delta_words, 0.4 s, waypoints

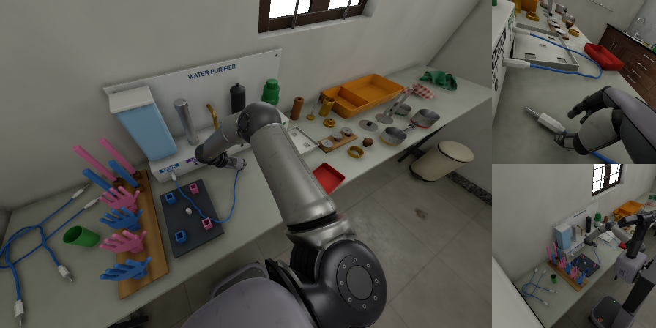R -31 592 442, 9 90 43, 98 0 -21, 15, tips 13 20 104, 13 58 105, 5 37 62, -8 34 55. Base. Head -29 53. Camera 623, 0 80 60, 100 0 0

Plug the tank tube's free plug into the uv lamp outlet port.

R right 2 down 21 away 11 ccw 1 open 1t500500500i500500500m500500500r500500501 B500500500 E499500
